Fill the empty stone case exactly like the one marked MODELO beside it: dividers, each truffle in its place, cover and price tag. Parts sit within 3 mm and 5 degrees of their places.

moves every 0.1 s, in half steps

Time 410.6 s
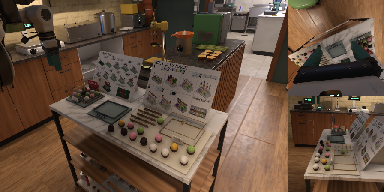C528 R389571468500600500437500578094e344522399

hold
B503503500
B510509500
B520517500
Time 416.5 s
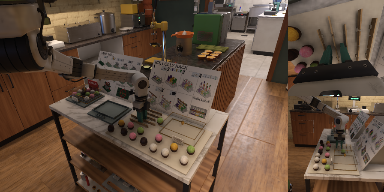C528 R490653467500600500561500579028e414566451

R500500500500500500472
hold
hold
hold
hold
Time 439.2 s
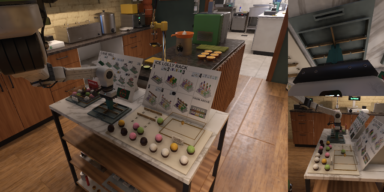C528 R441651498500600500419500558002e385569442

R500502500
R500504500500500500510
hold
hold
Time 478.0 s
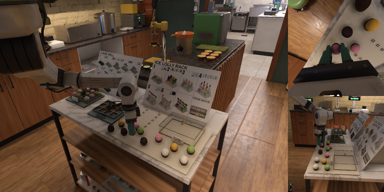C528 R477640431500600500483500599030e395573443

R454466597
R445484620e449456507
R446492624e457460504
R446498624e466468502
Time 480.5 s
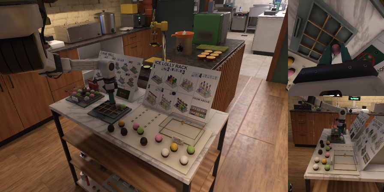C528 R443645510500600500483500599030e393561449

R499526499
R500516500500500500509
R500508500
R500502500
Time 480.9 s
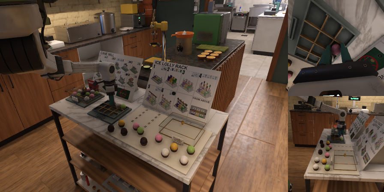C528 R442649510500600500483500599031e394563449

hold
hold
hold
hold
hold
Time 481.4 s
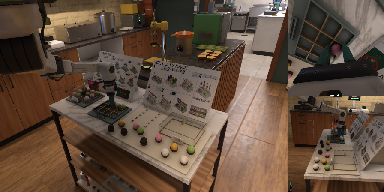C528 R442649510500600500483500599039e394563449

R500482500e491486503
R500464494500500500506e481478504
R502456473e462480494
R506464442e447488484
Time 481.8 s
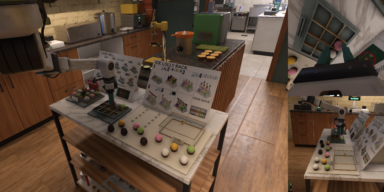C528 R443642506500600500483500599043e390560449

R507476408e434496474
R511486383500500500500e432504465
R514496369e439512461
R515498366e449514463
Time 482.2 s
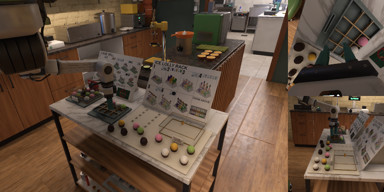C528 R445639482500600501483499599045e377560442

R513500367e457516466
R513500370e466516469
R511504380
R511508394
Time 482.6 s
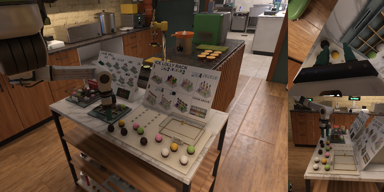C528 R447639459500600501483499599045e369564436

R508514427
R506514456
R504510480
hold
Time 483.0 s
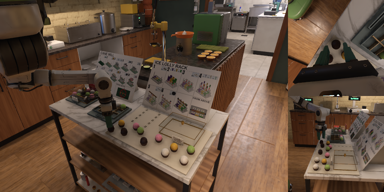C528 R448642447500600500483500599045e368567433

R499500499
hold
hold
hold
R500518500
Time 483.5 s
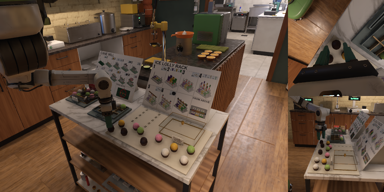C528 R448642447500600500483500599045e368567433

R500536500
R500536500
R500524500501500499497
R500514497
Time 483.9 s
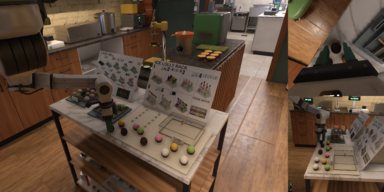C528 R448648447500600500483500599045e369570432

hold
R500502500
hold
R500500500500500500497
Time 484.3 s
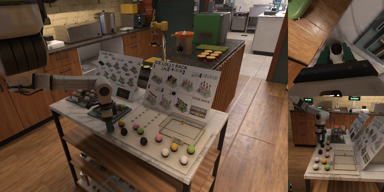C528 R448650447500600500483500599042e369571431

hold
R500498500500500500497
hold
R500498500500500500497
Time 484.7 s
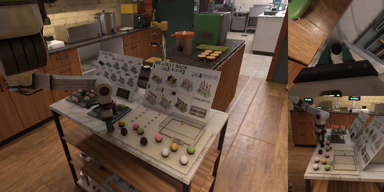C528 R448650447500600500483500599036e369571431

hold
R500500500500500500497
R500498500
R500490500
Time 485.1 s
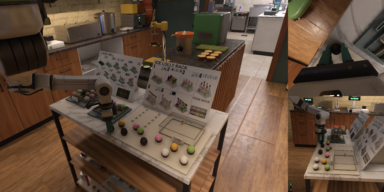C528 R448649447500600500483500599032e369570431

R500478503500500500497
R498456513
R492438529
R483442567
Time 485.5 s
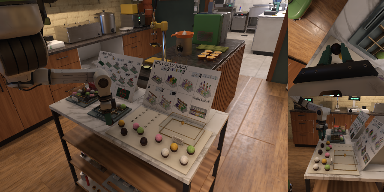C528 R447639452500600500483500599032e368566433

R477460601
R473480621
R473490624e523474531
R473496626e527476532
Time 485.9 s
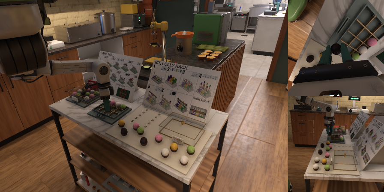C528 R442635477500600499483501599032e370560438

R473498626
R472500625
R472500622
R473504612
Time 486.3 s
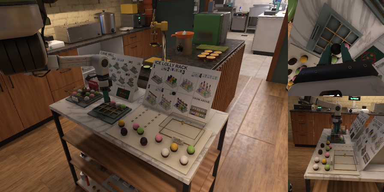C528 R436635504501600499483501599032e379557445

R478508597
R486512567
R491514541
R497510517
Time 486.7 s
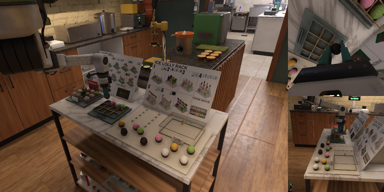C528 R433638516501600499483501599032e389557450

R498504504
hold
hold
hold
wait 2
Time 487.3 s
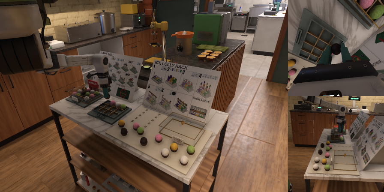C528 R433638517500600500483500599032e390557450

R500520500e510502502
R499538499
R499544499
R500536500
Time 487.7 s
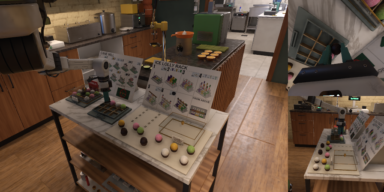C528 R433645516500600500483500599032e392559450

R500526500
R500518500500500500508
hold
hold
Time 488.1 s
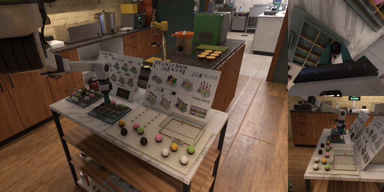C528 R433649517500600500483500599032e394561449

hold
hold
hold
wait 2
R500482500
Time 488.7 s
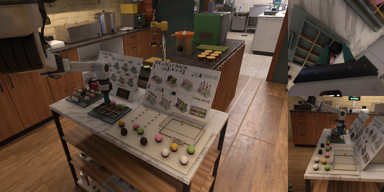C528 R433649517500600500483500599040e394562449

R502464496500500500506
R516454479
R536458456
R559472431e470488495
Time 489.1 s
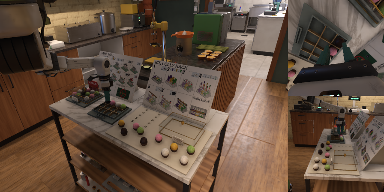C528 R437640512500600500483500599046e389559449

R575486411
R584494400
R586498398
R587500397e517512501
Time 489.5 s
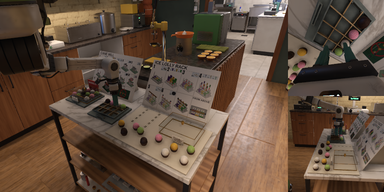C528 R453639492500600500483500599046e386560447

R587500397e527510505
R584498397e534512507
R584500400e542518507
R584500400e551520507
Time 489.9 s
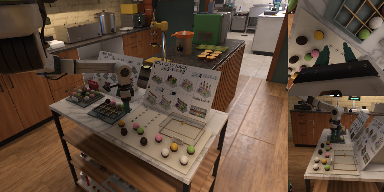C528 R471639470500600500483500599046e393562449

R584500397e559520508
R586498398
R584500400
R584500400
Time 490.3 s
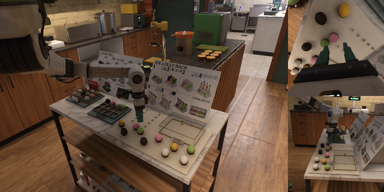C528 R487639451500600500483500599046e407567450

R584502400e588518497
R578506408
R565508420
R544514445
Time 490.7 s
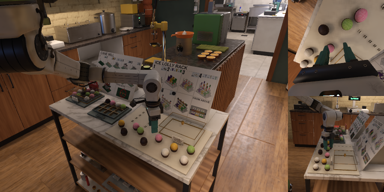C528 R505640429500600500483500599046e425571448

R527516470
R512510486
hold
hold
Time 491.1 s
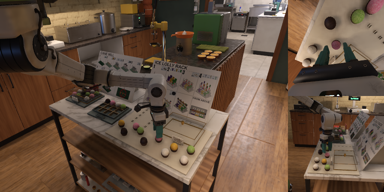C528 R508642425500600500483500599046e429573446

R500500500
hold
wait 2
R500518500
R500534500
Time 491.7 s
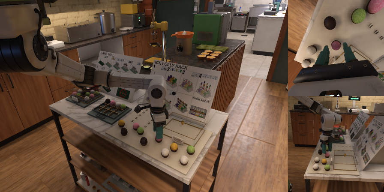C528 R508645425500600500483500599046e429574446

R500536497
R500526497500500500497
R500514500
R500506503
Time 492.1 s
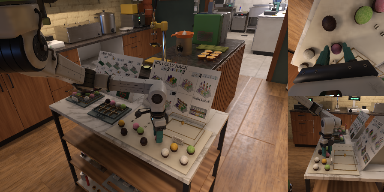C528 R508649424500600500483500599043e429577444

R500502500500500500497
hold
R500498500500500500497
R500498500
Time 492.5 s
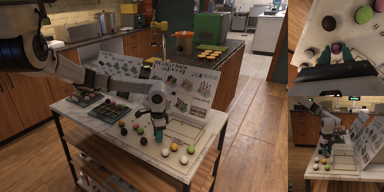C528 R508650425500600500483500599037e429577444

R500498500500500500497
hold
R500500500500500500497
hold
R500500500500500500497
R500498500
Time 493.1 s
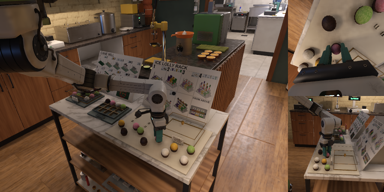C528 R508650424500600500483500599031e429577444

R500490500
R499476501
R491452508e492474518
R481434521
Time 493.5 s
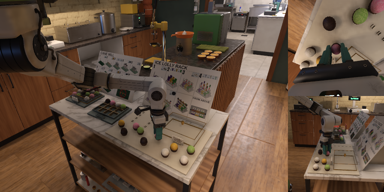C528 R508646425500600500483500599031e428574446

R456438549
R432454577
R417474593e410468515
R416488595e409470508
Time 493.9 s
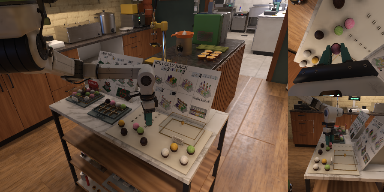C528 R495634440500600500483500599031e414567450

R415496596e415476500
R414500599e422478496
R414500599
R416500598
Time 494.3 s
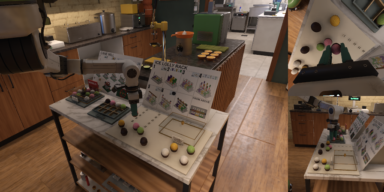C528 R480634458500600499483501599031e397562450

R415500596501500501500
R416502595e454480491
R423506588e463484493
R434510576e475492493
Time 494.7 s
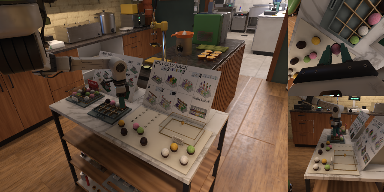C528 R461635481500600500483500599031e387559448

R454516551e487500495
R475518529
R491512511
R497504503
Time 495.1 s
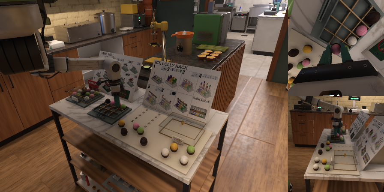C528 R454638489500600500483500599031e385560447

hold
hold
hold
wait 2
R500518500
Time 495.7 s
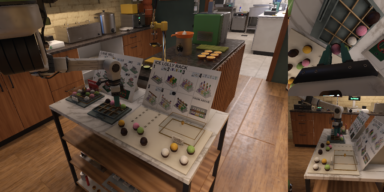C528 R454638489500600500483500599031e385560447

R499538499
R500544497
R500536500
R500526500
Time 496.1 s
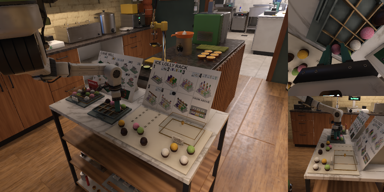C528 R454647488500600500483500599031e387564446

R500516500501500499509
R500508500
R500504500500500500500
R500500500
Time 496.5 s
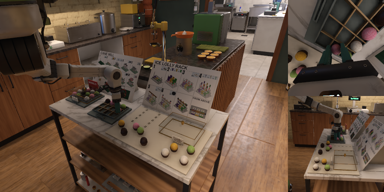C528 R454649488500600500483500599031e388565445

hold
hold
hold
hold
R500482500
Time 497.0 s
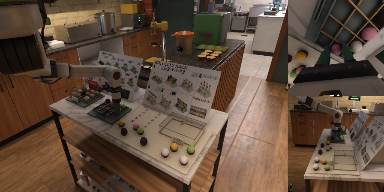C528 R454649488500600500483500599040e388565445

R504464496500500500506
R520454481e495476510
R544458459500498500500e505480512
R570470435e525494512
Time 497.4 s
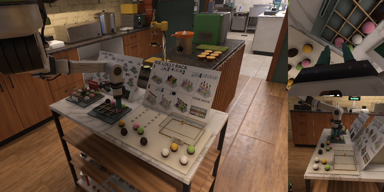C528 R457641486500600500483500599040e387561447

R589486417500496500500e543510511
R599496407499494499500e558516512
R600498404499494499500
R598498406500494500500
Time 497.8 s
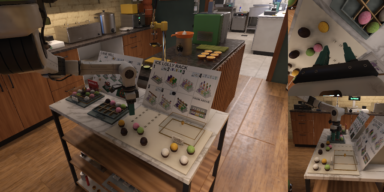C528 R478639465500600500479500598046e398564449

R599500407500494500500
R599500407499494501500e592518505
R599500407500494500500e596514501
R601500406500494500500e601516494
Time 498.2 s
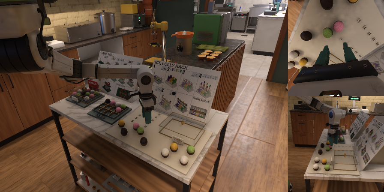C528 R499639445500600500475500597046e417568450

R598498406499494499500e604516485
R598498406500494500500e607514480
R599498407500494500500e609510473
R599502407500494500500e610508466
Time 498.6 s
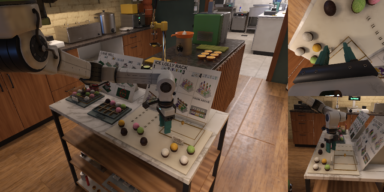C528 R520639425499600500470500596046e440571445

R598502409500494497500e608504460
R591504413500496497500e599502454
R578508425e587502452
R554514450500498500500e559502461
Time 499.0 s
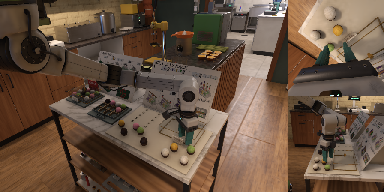C528 R538640407500600500467500595046e461572435

R531516471
R515510489
R504504496
hold
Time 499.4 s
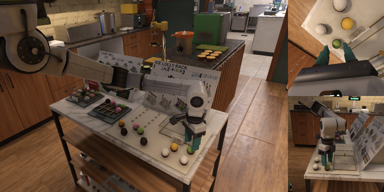C528 R543642403500600500467500594046e466572432

hold
hold
R497518500
R496534501
R496536501
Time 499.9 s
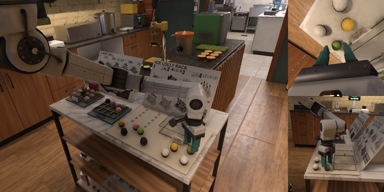C528 R542645403500600500467500594046e466574431

R499524501500500500497
R500514500
R500506500
hold
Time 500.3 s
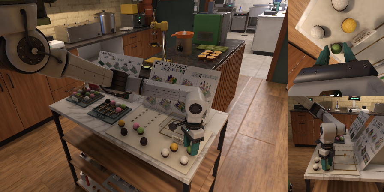C528 R542649403499600500467500594045e465575430

R499500499501500499497
hold
R500500500500500500497
hold
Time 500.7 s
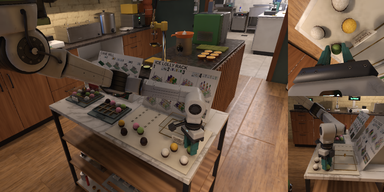C528 R542650403500600500467500594037e465576430

R500498500500500500497
hold
R500500500500500500497
R500500500
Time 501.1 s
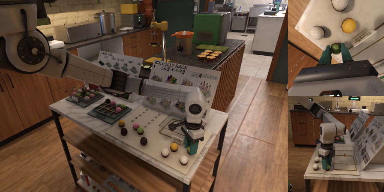C528 R542650403500600500467500594032e465575430

R500498500500500500497
R500490500
R500476500
R499452501
